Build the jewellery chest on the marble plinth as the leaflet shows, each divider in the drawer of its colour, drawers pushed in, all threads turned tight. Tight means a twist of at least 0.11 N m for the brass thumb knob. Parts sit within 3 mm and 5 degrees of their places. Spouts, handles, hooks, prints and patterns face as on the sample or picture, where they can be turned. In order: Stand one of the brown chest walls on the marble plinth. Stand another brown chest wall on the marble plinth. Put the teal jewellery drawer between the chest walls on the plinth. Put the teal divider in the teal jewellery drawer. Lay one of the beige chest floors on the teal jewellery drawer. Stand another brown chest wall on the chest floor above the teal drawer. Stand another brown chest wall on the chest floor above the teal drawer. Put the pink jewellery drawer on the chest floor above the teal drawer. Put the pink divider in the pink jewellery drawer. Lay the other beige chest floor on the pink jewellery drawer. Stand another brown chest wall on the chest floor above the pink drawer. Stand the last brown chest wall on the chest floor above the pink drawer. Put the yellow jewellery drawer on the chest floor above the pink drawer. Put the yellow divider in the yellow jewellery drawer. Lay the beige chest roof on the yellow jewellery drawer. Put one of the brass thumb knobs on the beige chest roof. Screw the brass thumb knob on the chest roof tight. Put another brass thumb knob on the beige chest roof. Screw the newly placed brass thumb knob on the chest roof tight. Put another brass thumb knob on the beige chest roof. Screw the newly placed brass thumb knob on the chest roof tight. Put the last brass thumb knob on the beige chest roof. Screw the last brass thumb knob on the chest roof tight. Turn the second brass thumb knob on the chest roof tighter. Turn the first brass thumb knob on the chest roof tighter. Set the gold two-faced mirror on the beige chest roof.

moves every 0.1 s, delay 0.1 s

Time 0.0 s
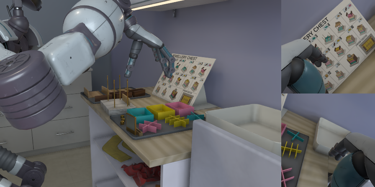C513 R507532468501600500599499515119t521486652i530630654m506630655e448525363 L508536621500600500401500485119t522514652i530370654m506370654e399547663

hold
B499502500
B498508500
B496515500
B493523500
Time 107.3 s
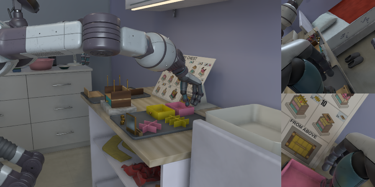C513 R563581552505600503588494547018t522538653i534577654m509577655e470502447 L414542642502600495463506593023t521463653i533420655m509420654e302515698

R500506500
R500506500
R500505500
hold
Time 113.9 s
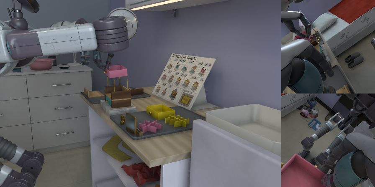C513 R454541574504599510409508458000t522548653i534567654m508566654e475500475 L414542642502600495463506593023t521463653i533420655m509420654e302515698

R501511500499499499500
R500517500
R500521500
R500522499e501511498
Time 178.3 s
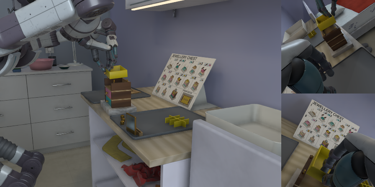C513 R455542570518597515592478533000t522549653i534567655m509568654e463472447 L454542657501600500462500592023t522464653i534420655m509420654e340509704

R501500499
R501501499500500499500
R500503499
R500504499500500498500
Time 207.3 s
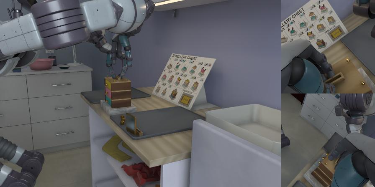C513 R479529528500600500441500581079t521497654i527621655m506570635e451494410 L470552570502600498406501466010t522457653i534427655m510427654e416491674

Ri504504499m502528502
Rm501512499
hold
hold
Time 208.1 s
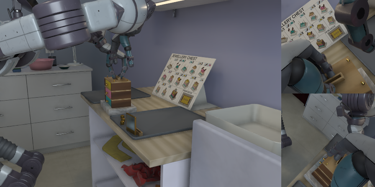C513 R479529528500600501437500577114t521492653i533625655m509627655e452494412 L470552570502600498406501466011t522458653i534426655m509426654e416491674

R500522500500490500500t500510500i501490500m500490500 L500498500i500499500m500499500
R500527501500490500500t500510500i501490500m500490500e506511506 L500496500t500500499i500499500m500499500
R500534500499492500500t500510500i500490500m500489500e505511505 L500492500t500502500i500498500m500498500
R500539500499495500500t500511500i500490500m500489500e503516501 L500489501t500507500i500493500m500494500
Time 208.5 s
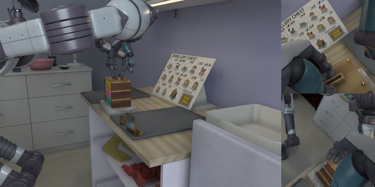C513 R480537529501600501426500567086t521506654i534611655m509614654e455498414 L470551570502600498406501466015t522459653i534424655m510424655e416491674

R500544500500498500500t500510500i500490500m500489500e501518499 L497483507500501500500m500494500e488490508
R499547499t500509500i500489500m500490500e501520498 L492480515500502500500e479491515
R499546500t500508500i500489500m500490500e500520498 L487473526500504500500e465492524
R499547500t500508500i500489500m500489500e500520499 L483470535500505500500e453495531
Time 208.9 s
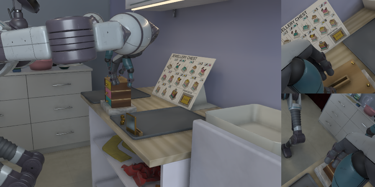C513 R480554528500600501423500564060t521519654i534598655m509600655e456505415 L469545572502600498406501467027t522466653i534418655m510418654e412488677

R500545501t500509500i500489500m500489500e500519499 L479470545501507500500
R500543500t500510500i500493500m500489500e501519501 L475476551501508500500m499500500
R500538500t500510500i500494500m500495500e500516500 L473482555501508499500
R499532500t500504500i500496500m500495500 L473487556500508499500
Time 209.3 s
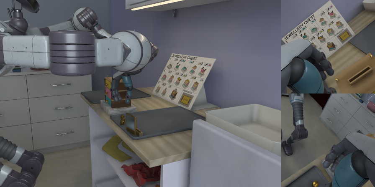C513 R480573529500600500423500564035t521529654i534585655m509586655e456513415 L461533590502600499403502476028t522466653i534417655m509418654e389488691

R500524500t500500499i500499500m500499500 L473493556500509500500
R500518500t500504499i500497499m500496499 L474498555500509500500
R500509500t500501500i500499500m500498500 L474500555501508500500
Rt500502500i500498500m500499500 L474500555501508499500
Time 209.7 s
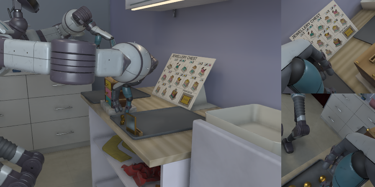C513 R480584529500600501423500564027t521534653i534581655m509581654e456518415 L450530612504600499401504488028t522466653i534417655m509418654e355499703

Rt500507498i499496499m500497499 L473500555500508499500
Rt500501500i500501500m501500500 L474500554500508499500
R500500500i500502500 L477500548500508500500e442525492
Rt500497501e501498501 L481500540501507500500e457522492
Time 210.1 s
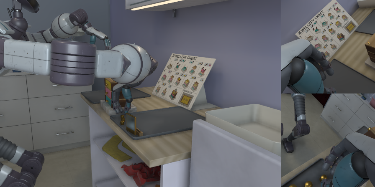C513 R480585529501600501423500564019t522539652i533578654m509579654e456519415 L439530635506600499400506500028t522466653i534417655m509418654e323512703

Rm500501500 L487500530501505500500
Rt500499500 L491499521500503500500
L494501511
L498500504
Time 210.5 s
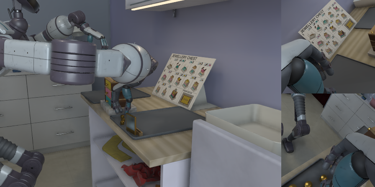C513 R480585529501600501423500564024t521537653i534580654m509580654e456518415 L433530649506600499400506508028t522466653i534417655m509418654e308519700

L501500500501500500500
L501500500
hold
R500502500
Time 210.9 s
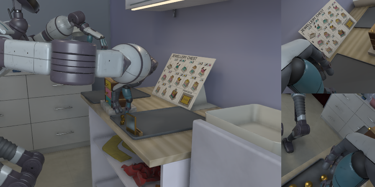C513 R480585528501600501423500564024t521536653i534580654m509580654e456518415 L432530650506600499401506508028t522466653i534417655m509418654e307519700

R500505500
R500507500
R501506500
R500506500
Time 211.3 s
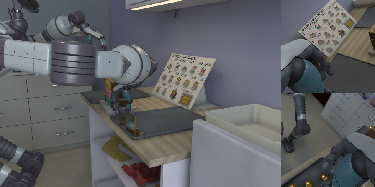C513 R480587529501600501423500564024t521536653i534580654m509580654e456519415 L432530650506600500401506508028t522466653i534417655m509418654e307519700

R500506500
R500506500500499500500
R500506500
R500505500
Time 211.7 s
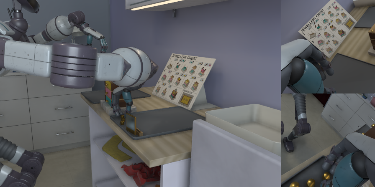C513 R480589528501600500423500563024t521536653i534580654m509580654e456520415 L432530650506600500400506508028t522466653i534417655m509418654e307519700

hold
hold
hold
Rt500503500i500497500m500497500
Rt500504500i500494500m500495500
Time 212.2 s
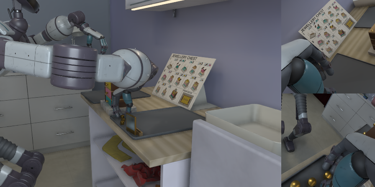C513 R480590528501600501422500563024t521536653i534580654m509580654e456521415 L432530650506600500400506508028t522466653i534417655m509418654e307519700

Rt500504500i500496500
Rt500504500i500496500m500495500
Rt500503500i500496500m500495500
Rt500503500i500496500
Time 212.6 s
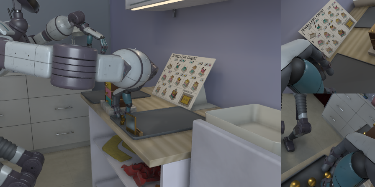C513 R480590528501600501422500563013t522541653i534575654m509574654e456521415 L432530650506600500400506508028t522466653i534417655m509418654e307519700

Rt500502499i500499499m500499499
Rt501509497i499498498m499497498
Rt501514495i499495498m499494497
Rt501515495i499494498m499493497
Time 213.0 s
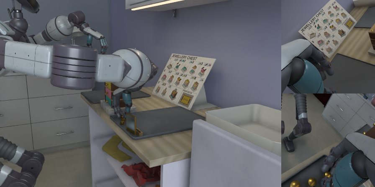C513 R480590528501600501422500563009t522543652i533573654m509573654e456521415 L432530650506600500400506508028t522466653i534417655m509418654e307519700

Rt501513496i499493498
hold
hold
R500492500
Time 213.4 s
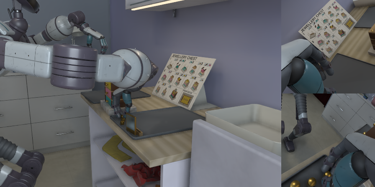C513 R480590528501600501422500563007t522545652i534572654m509572654e456521415 L432530650506600500400506508028t522466653i534417655m509418654e307519700

R500482501e501489501
R499470503500496500500e503485504
R497462507500491500500e507482510
R495452511500485500500t500513496m500493497e512480519
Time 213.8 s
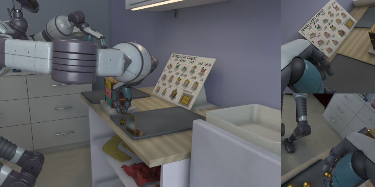C513 R480582529501600501420500560007t522545652i534572654m508572654e457518416 L432529650506600500400506508028t522466653i534417655m509418654e307519700

R494444515499481500500t500515495i498492497m500492496e515476526
R492439519499475500500t500517494i498491497m500491496e518473535
R490440523499471501500t501518494e520473543
R490446524499469501500e520474549
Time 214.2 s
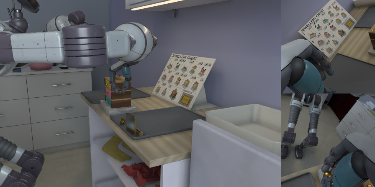C513 R477559535501600501406501534007t522545652i533572654m509572654e462508425 L432529650506600500400506508028t522466653i534417655m509418654e307519700

R490455524499468501500e518478550
R490470524499468501500e516483551
R489485524499469501500e514492549
R491498522499472500500e510493541
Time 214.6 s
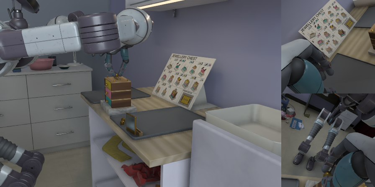C513 R472543545500600500400500490007t522545652i533572654m509572654e469500444 L432530650506600500400506508028t522466653i534417655m509418654e307519700

R492508518500476500500e506486534
R494513512500482500500e502479525
R495512508500488500500e500479517
R497507504500494500500e500487510
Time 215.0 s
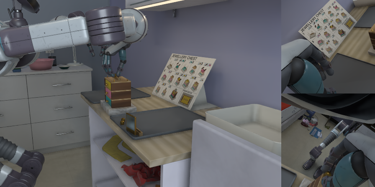C513 R469546552500600500408500460007t522545652i533572654m509572654e472494458 L432530650506600500400506508028t522466653i534417655m509418654e307519700

Re500495504
R501500500
Rt500515495i499492497m499492496
Rt500511496i499494498m499494497
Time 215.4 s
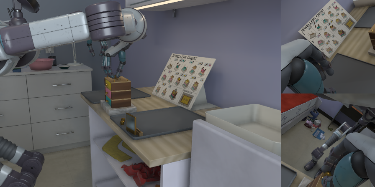C513 R469547552500600500410500457007t522545652i533572654m509572654e472491461 L432530650506600500400506508028t522466653i534417655m509418654e307519700

hold
R500501500
R500503500499500500500
R499505499
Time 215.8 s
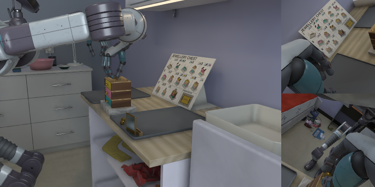C513 R469547552500600500410500457007t521545652i533572654m508572653e472491461 L432530650506600500400506508028t522466653i534417655m509418654e307519700

R499505500499500500500
R500505500
R500505500
R500506500
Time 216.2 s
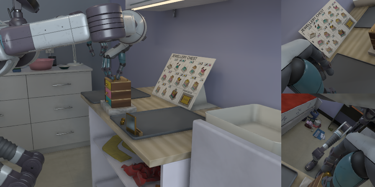C513 R469549552500600498410499457007t521545652i533572654m508572653e472492461 L432530650506600500400506508028t522466653i534417655m509418654e307519700

R500506500
hold
R500500500t500514496i499493498m500493498
Rt500515495m500493497
hold
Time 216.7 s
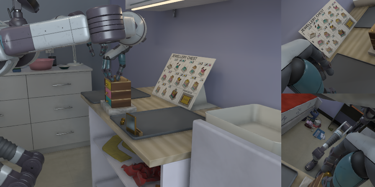C513 R469551552500600498410499457007t521545652i534572654m509572654e472493461 L432530650506600500400506508028t522466653i534417655m509418654e307519700

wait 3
Rt501517494i498492497m500492496
R501501499500504500500t501518493i498491496m500491496
R501501499500510500500t501518494i498491497
R501501499500519500500
R500501499500528500500e495500475
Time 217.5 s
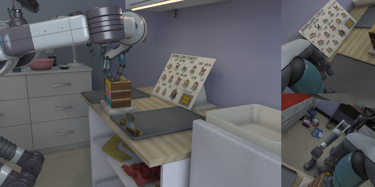C513 R469551552500600498407499463006t521545652i534571654m509572653e472494460 L432530650506600499401506508028t522466653i534417655m509418654e307519700

R500501499500542500500e491499462
R500501498501554500500e486496448
R500501498501561500500
R499501498501562500500e475493438
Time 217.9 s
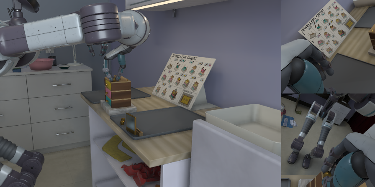C513 R469551552499600498401500517006t521545652i534571654m509572653e469493446 L433530650506600499401506508028t522466653i534417655m509418654e307518700

R500501498502559500500e471485442
R499501498502556500500t503517494i498492497m499492497
R499500499502551500500e470476457
R499500500502544500500
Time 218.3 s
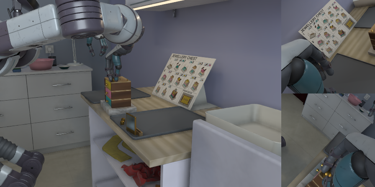C513 R468551551499600500445500584006t520545652i534571654m509572653e458487424 L432530650506600499401506508028t522466653i534417655m509418654e307519700

R499500500502539500500e476465482
R499500500501536500500
R499500500501531499500
R499500501501527499500e482457505
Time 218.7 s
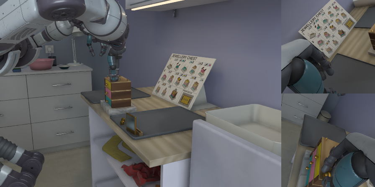C513 R468551551499600502500498600006t520545652i533572654m509572654e448473416 L432529650506600499401506508028t522466653i534417655m509418654e307518700

R499500500501525500500e486466507
R499500501500526500500e494484504
R499501501499526500500e504507500
R499501501500527499500e509517499
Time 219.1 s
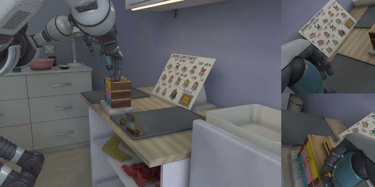C513 R467550551500600503537497593006t520545652i533571654m509572654e443461417 L432530650506600499401506508028t522466653i534417655m509418654e307519700

R499501501500530499500e516528502
R499501501500536499500e523536508
R500501502500540500500t504516495e528535520
R500501502499544500500
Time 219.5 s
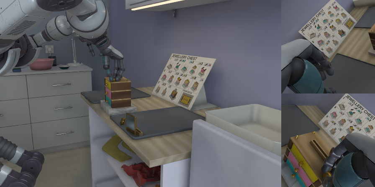C513 R467550551501600503572497569006t520545652i533571654m509572654e449471418 L432529650506600500400506508028t522466653i534417655m509418654e307518700

R500501502499548500500
R500500503498552499500
R500501503498556499500e523482574
R500501503498558500500e517479576
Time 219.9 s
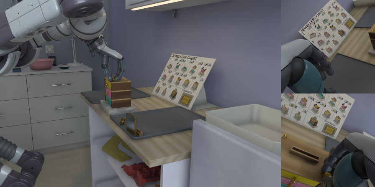C513 R467551552502600504599498511006t521545652i533571654m508571653e459472435 L432529650506600500400506508028t522466653i534417655m509418654e307519700

R501500503498558500500e511481572
R501500502498555500500e507488563
R501500502498547500500t503515495i498492497m500494497e501485550
R501500502498537500500e496481538
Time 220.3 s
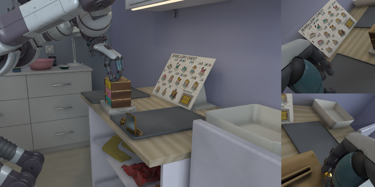C513 R467551553503600502577499436006t521545652i533571654m508571653e464465462 L432530650506600500400506508028t522466653i534417655m509418654e307518700

R501500501498526501500
R501500501499517501500m500493497
R501500500499508501500
hold
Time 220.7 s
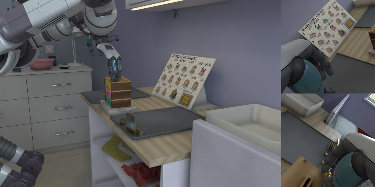C513 R467551553504600500545498411007t520545652i533572654m509572653e463461472 L432530650506600500400506508028t522466653i534417655m509418654e307518700

Rt504516495
hold
Rt503512496i499494498m500495498
R500499501499499501500t501504499i500498499m500498499
R500498501498497502500t500499500i500501500m500501500
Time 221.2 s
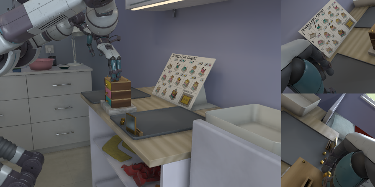C513 R467551553504600500543498410007t520545652i533571654m509572654e463461473 L432529650506600500401506508028t522466653i534417655m509418654e307519700

R500498501498494503500
R500497500498492503500t500499500i499501500m500501500
R499497500498486503500e497495496
R499497500498478502500t500497500i500503500m500502500
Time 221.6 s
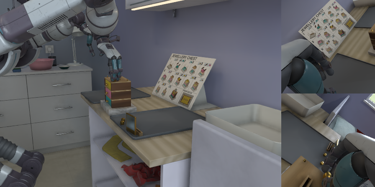C513 R468550553501600497551497414011t520542653i533574654m509574654e463460472 L432530650506600500400506508028t522466653i534417655m509418654e307519700

R498498499499463501500i500503499m500503499
R498500498499451500500i500503500m500503499e495499460
R498500497500444500500i500501500m500502500e491501448
R499500497501442500500t501498501i500501501
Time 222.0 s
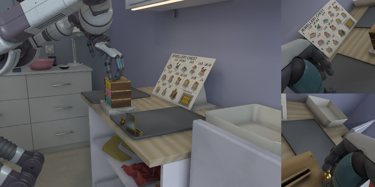C513 R467550553501600495584496446017t520540653i533577654m509577653e461459464 L432530650506600499401506508028t522466653i534417655m509418654e307519700

R499500498501442500500m500501501e487517427
R500500497501443500500i501501500e483522423
R500499498502447500500t501499500m500501500
R500500497502451501500e480529435
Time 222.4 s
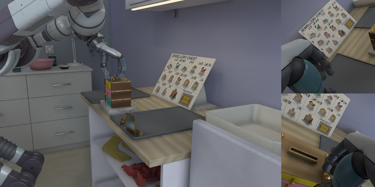C513 R467549552506600496597496524020t521538653i533578654m509578654e456464438 L432530650506600499401506508028t522466653i534417655m509418654e307519700

R501501498502456501500e481524449
R502500499502460501500e481511463
R502500499502463501500
R501499499501466501500e490507481
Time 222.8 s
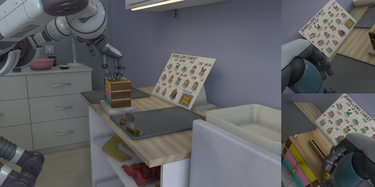C513 R467549551507600499564496577021t521537653i534578654m509579654e449472418 L432530650506600499401506508028t522466653i534417655m509418654e307519700

R502500499501468501500
R502499500501469501500e504529490
R502501500501469502500e510544492
R502501499500468502500
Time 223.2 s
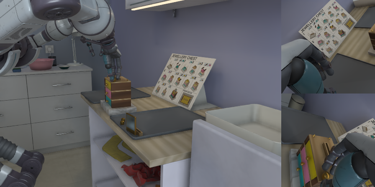C513 R467549551507600503517496598021t522537653i534578654m509579654e449483411 L432530650506600500401506508028t522466653i534417655m509418654e307519700

R503501499500467501500
R502500501500464501500
R501500501500461501500e520528521
R501500502500458502500
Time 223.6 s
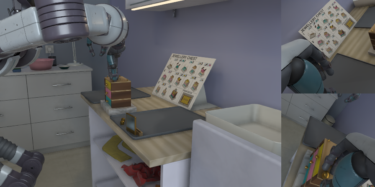C513 R468549551505600505476497597021t522537653i534578654m509579654e453492413 L432529650506600500401506508028t522466653i534417655m509418654e307519700

R502501502499452502500e527520541
R502501502499446501500
R501500503499443501500e528510557
R500500503498442501500e526504563
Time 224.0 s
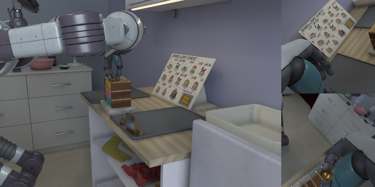C513 R469549551502600507421497562021t522537653i534578654m509579654e463501427 L432529650506600500400506508028t522466653i534417655m509418654e307519700

R500499503498442500500e522494565
R500500503498442500500e517491561
R500500503498442500500e512482558
R499500504498442500500e505458553
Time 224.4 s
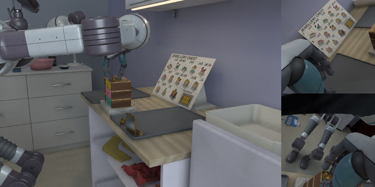C513 R469550552497600506401498485021t522537653i534578654m509579654e471501451 L432530650506600500400506508028t522466653i534417655m509418654e307518700

R498499503498442499500e495433550
R497499502498444498500e489430544
R497500501498452499500e487444533
R499501500499463499500e490465522
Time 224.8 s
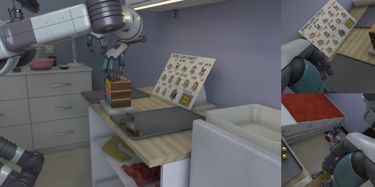C513 R468550553495600501442498418021t522537653i534578654m509579654e470481469 L432530650506600500400506508028t522466653i534417655m509418654e307518700

R500502499499475499500
R500502500499484499500
R500501500499492500500
R500500500500497500500
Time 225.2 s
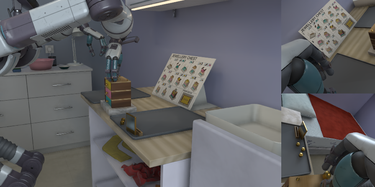C513 R468551553496600498479497402021t522537653i534578654m509579654e468472475 L432530650506600500400506508028t522466653i534417655m509418654e307519700

hold
hold
Rt500502500m500499501
R500499501500501500500t500505500i500497501m500496501
